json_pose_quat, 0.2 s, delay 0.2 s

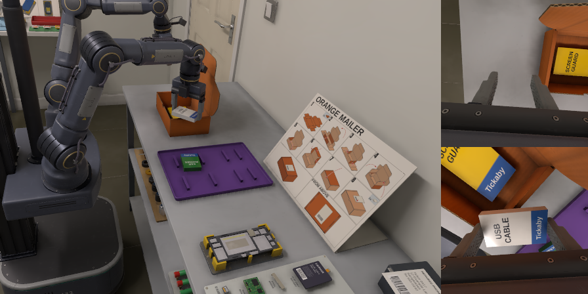R 482 -120 886, 0 0 -100, 70 -71 0, 93. L 486 209 962, 17 0 -98, 0 -100 0, 51. Base. Camera 127 -1185 1479, 36 76 -54, 93 -35 12
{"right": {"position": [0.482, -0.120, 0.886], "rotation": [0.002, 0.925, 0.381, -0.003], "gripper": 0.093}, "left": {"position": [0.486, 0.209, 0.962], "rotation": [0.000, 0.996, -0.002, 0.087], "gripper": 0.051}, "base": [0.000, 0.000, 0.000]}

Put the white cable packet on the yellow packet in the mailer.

{"right": {"position": [0.496, -0.002, 0.885], "rotation": [0.001, 0.788, 0.615, 0.001], "gripper": 0.083}, "left": {"rotation": [0.001, 0.996, -0.002, 0.088]}}
